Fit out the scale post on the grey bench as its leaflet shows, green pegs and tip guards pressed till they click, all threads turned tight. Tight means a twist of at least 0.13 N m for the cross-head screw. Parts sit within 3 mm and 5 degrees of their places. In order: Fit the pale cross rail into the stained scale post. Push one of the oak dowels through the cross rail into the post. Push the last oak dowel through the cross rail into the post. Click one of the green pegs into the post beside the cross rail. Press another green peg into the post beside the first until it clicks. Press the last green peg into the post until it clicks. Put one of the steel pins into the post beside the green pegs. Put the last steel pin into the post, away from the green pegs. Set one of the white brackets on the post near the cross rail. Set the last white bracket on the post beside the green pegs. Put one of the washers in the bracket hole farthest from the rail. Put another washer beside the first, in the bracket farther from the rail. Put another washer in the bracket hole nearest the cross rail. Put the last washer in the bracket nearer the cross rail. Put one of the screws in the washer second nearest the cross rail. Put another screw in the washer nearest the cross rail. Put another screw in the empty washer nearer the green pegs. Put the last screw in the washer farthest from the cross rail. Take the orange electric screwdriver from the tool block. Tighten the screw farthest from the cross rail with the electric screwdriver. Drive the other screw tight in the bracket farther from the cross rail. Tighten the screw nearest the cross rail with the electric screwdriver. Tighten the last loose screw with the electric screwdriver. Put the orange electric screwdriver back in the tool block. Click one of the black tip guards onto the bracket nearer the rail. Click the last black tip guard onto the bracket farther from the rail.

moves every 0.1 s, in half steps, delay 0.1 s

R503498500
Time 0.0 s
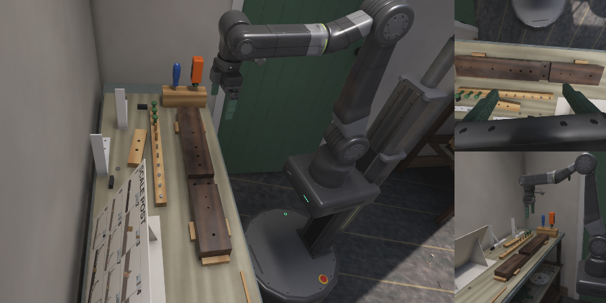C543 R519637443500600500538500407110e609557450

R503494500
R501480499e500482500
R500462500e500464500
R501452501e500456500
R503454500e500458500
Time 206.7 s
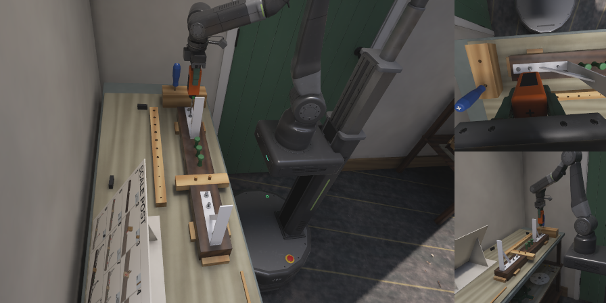C543 R495657505501600500525500403042e569546487

hold
R501506499500502500500
R501500499500496500500
R503498500500492500500
R503494500500490500500
R501488501500492500500
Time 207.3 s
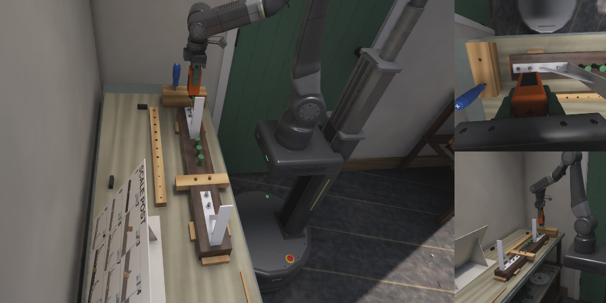C543 R495657505501600500528500404042e569546487

R500482500
R501486499
hold
hold
hold
R503490500
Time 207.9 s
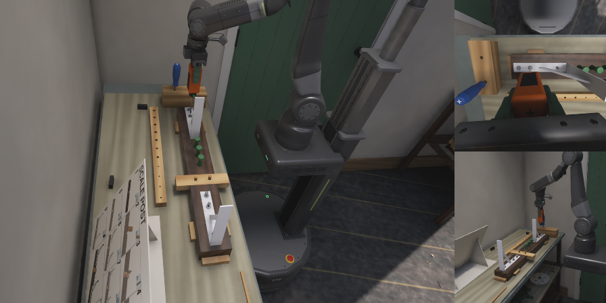C543 R495655505501600500531500405042e570546487

R506482497
R518474484
R534472466
R553478442500502500500
R565486426500504500500
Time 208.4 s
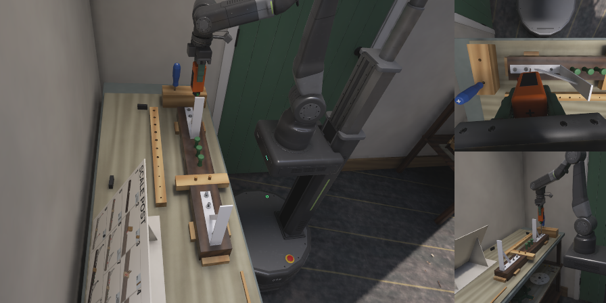C543 R500650500501600501530500405042e576544487

R566494413
R561498407499502499500
R551498403499504499500
R543498400
R534500396499502501500
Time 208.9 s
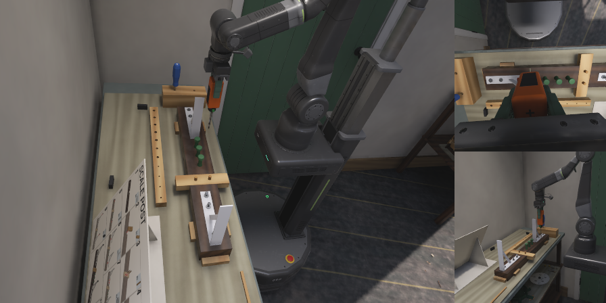C543 R515649476501600501527501404042e592542485

R526500393497504500500
R518498390499504499500
R511498389499504499500
R505498388
R501496390497502500500
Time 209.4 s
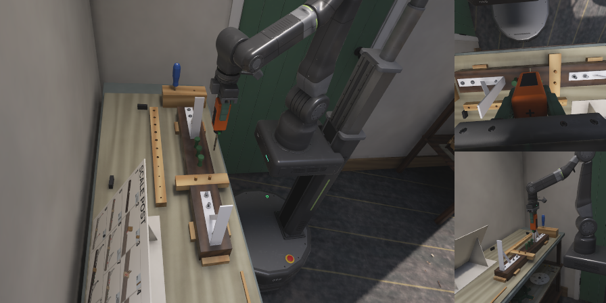C543 R521649444501600501524501403042e590543480

R495496389499504501500
R492496389
R489496389499502499500
R489496395
R490500413
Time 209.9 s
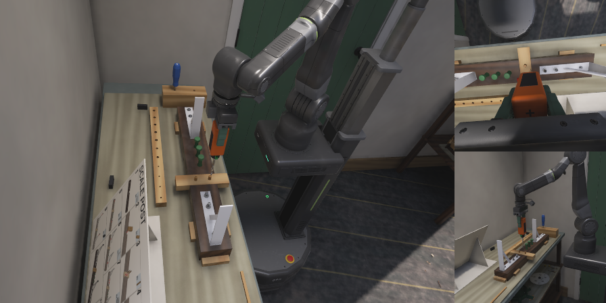C543 R519649418501600501522501402042e583545469

R492502436
R497506467
R499508490
R500504503
R500500503
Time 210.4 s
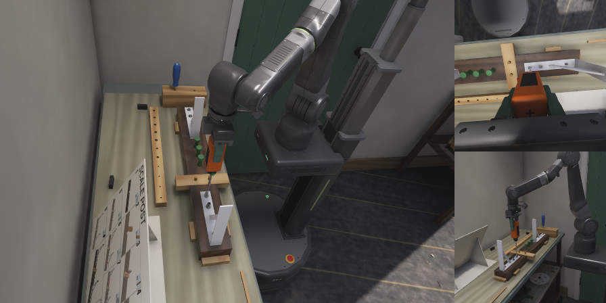C543 R518651406501600500522500402042e578548460

hold
hold
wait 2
R500496506
hold
hold
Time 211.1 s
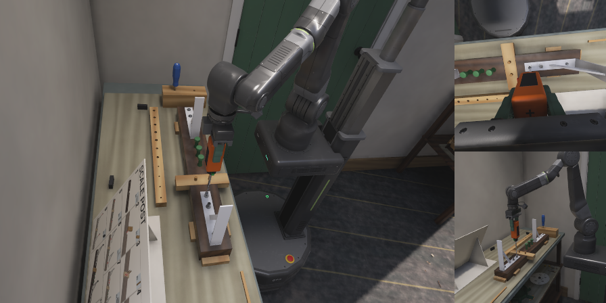C543 R518651406501600500522500402042e578548460

hold
R501502504
R501510504
R501512504
R503512503
R501512501
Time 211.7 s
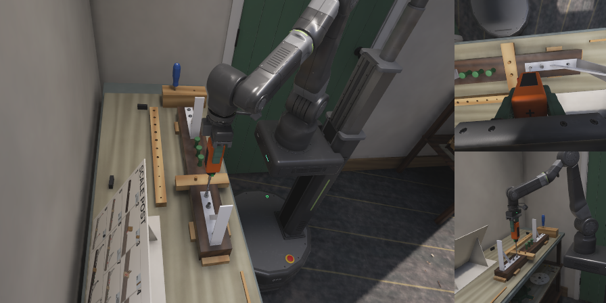C543 R518653407501600500522500402042e577548459

R501512501
R500512503
hold
R501514501500500500500
R501514501
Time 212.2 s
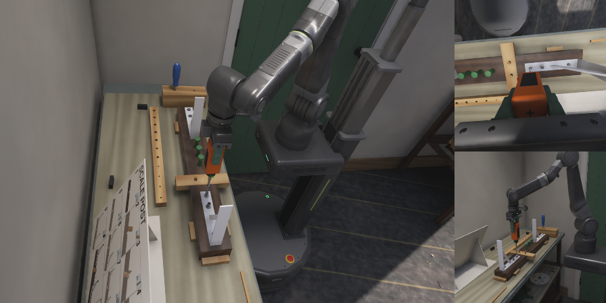C543 R518654407501600500522500403042e577548459

R501516501
hold
R500516503
R500516503
R501516501
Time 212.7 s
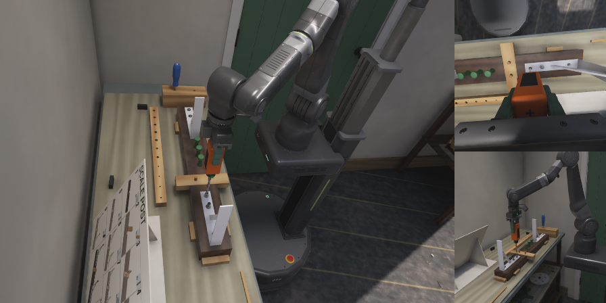C543 R518655407501600500523500403042e577548458

R501516501
R501516501
R500516503
R500516503
R501516501
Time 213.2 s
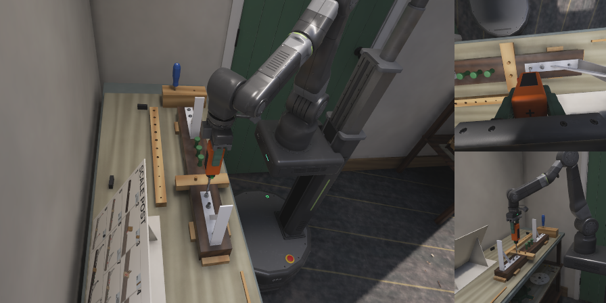C543 R518656407501600500523500403042e577548458

R501516501
R501516501
R500516503
R500516503
hold
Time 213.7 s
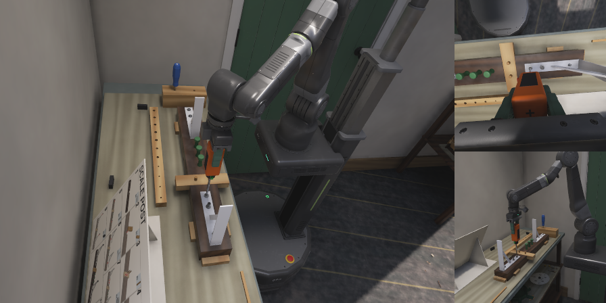C543 R518656407501600500523500403042e576548458

R501516501
R501516501
hold
hold
R500514503
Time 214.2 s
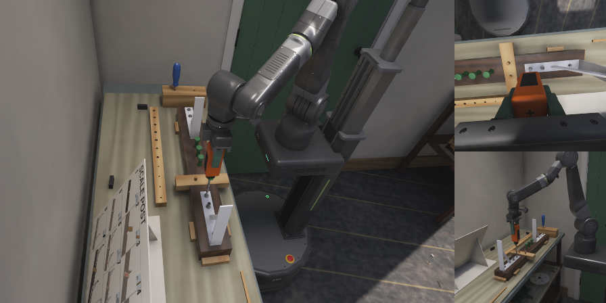C543 R518657407501600500522500403042e576549458

hold
R501512501
hold
hold
hold
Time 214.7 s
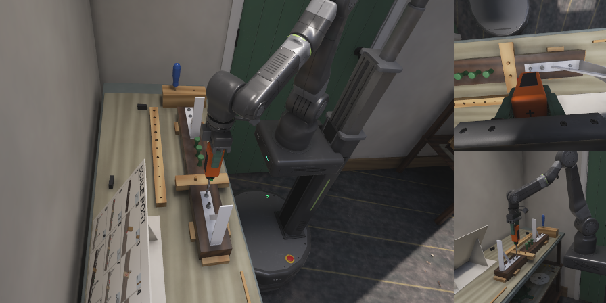C543 R518657407501600500523500403042e576549457

hold
hold
R500506503500502500500
R500500503500496500500
R501498501500492500500
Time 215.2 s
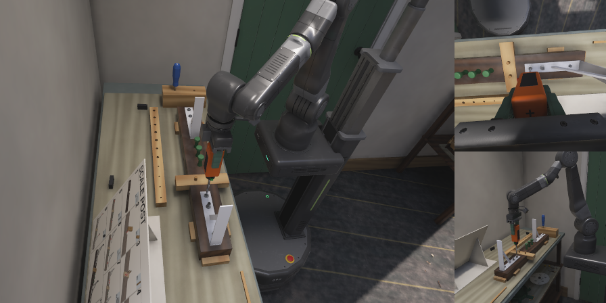C543 R518657407501600500525500403042e576549457

R501494501500490500500
R501488501500492500500
R501482504
R501486504
hold
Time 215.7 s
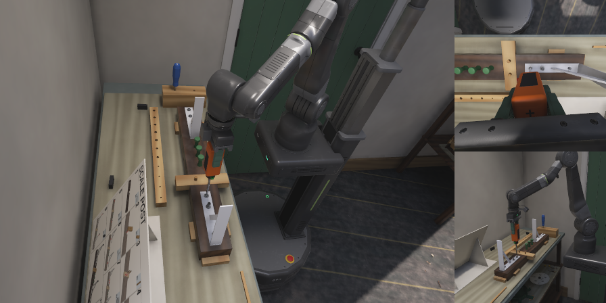C543 R518656407501600500531500405042e577548458

hold
R501490501
R503480497
R506470480500506500500
R510466464500510500500
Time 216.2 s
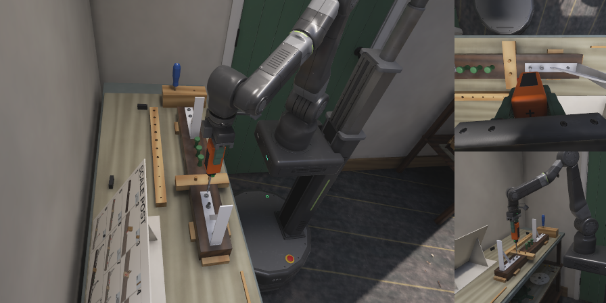C543 R518652405501600500529500404042e578548459

R513478455500512500500
R511494459500510500500
R506504475
R502506493
R500504503
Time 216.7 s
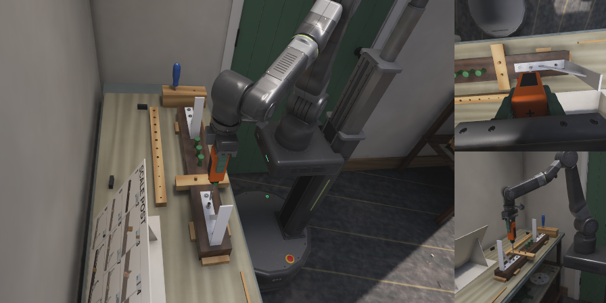C543 R520650396501600501523500403042e578549455

R501500504
hold
hold
R501504504
R501510504499502501500
R500512503
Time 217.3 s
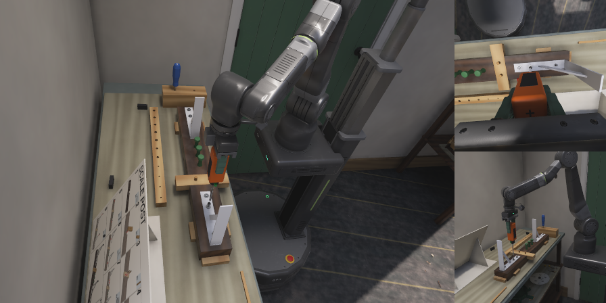C543 R520652396501600500523500403042e577549454

R501512501500500500500
R503512503
R503510503
R501512504
hold
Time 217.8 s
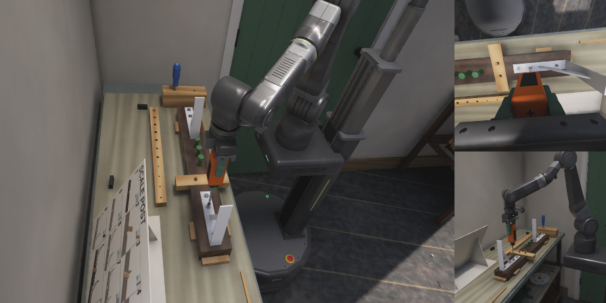C543 R520654396500600500522500403042e577550453

R500514503
hold
R500514503
R500516503
hold
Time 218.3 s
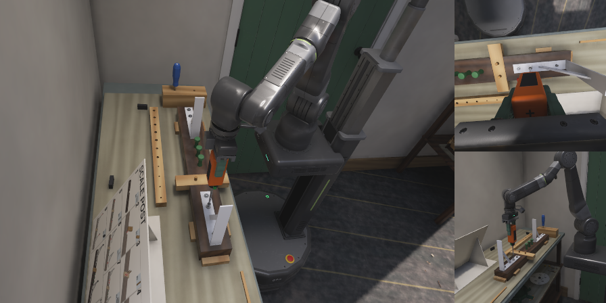C543 R520655396501600500522500403042e576550453

R501516501
R501516501
hold
R500516503
R500516503
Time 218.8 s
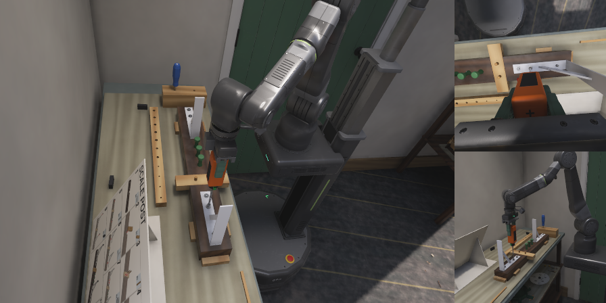C543 R520655396500600500522500403042e576550453

R500516503
R500516503
R500516503
R501516501
R501516501
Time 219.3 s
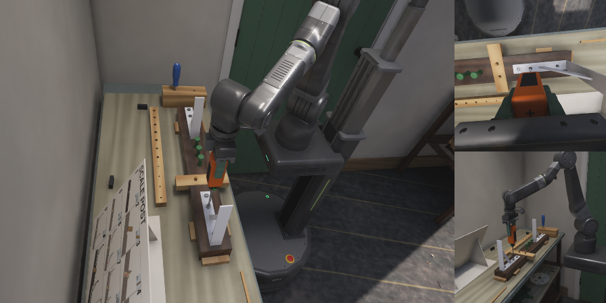C543 R520656396501600500522500403042e576550453

R500516503
R500516503
R500516503
hold
R501516501
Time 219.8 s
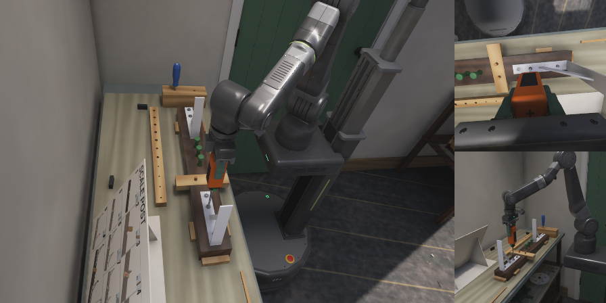C543 R520657396501600500522500403042e576550452

hold
hold
R500514503
hold
R501512504
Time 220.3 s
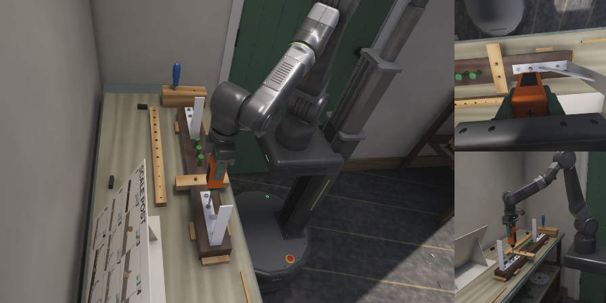C543 R520657396500600500523500403042e576551452

hold
hold
hold
hold
R501506501500502500500
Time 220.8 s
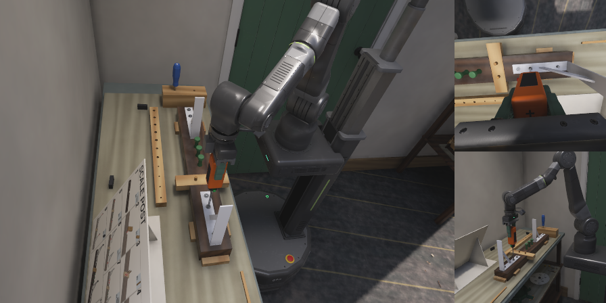C543 R520658396500600500525500403042e576550452

R500502503500498500500
R500498503500492500500
R500496503500488500500
R503488503
R503482503
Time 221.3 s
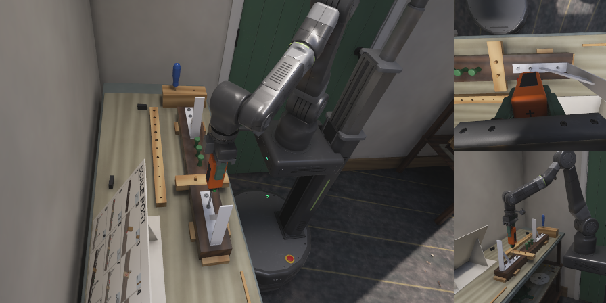C543 R520657396501600500530500405042e576550453

hold
R500492503500500500500
hold
hold
R501490501
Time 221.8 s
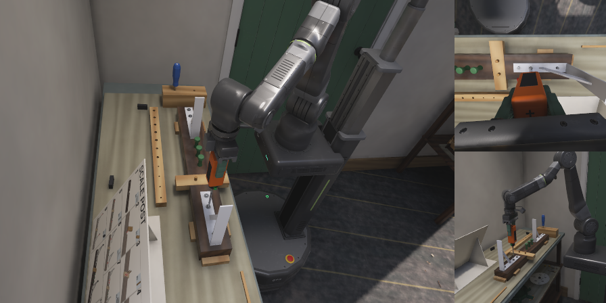C543 R520655397500600500530500405042e576550453

R503482506
R503480527
R504486554
R503488582500502500500
R504490601
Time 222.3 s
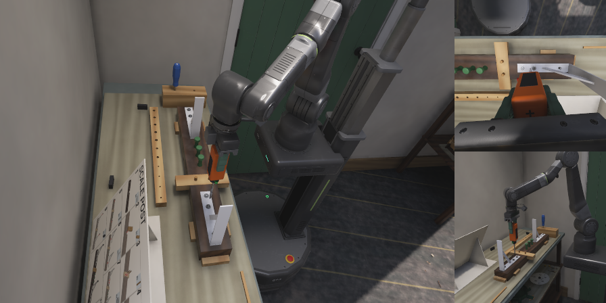C543 R520653402500600500530500405042e578548458

R502490610500502500500
R501492612
R499492610501502499500
R496494610503504500500
R494494610
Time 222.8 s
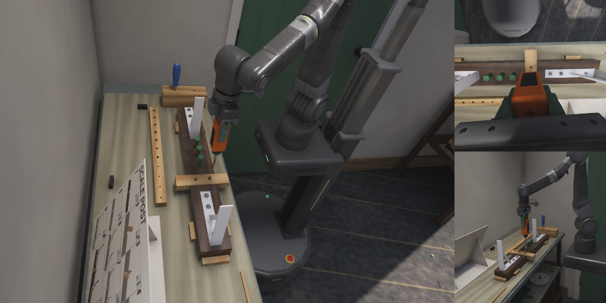C543 R521651430501600500529499404042e586544474

R492492612500502500500
R489492611500502500500
R488494610
R485494610503502500500
R484494608
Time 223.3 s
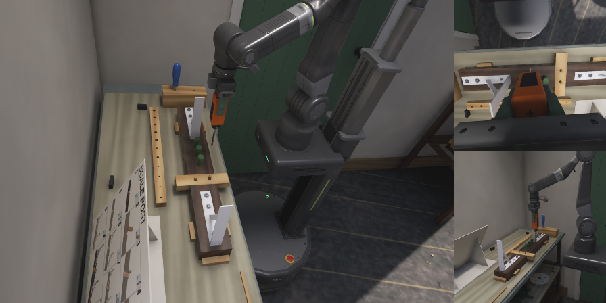C543 R518650459501600499526499404042e592542483

R481494608501502501500
R478494608501502501500
R477494607501502499500
R475494608501502499500
R472494608503504500500
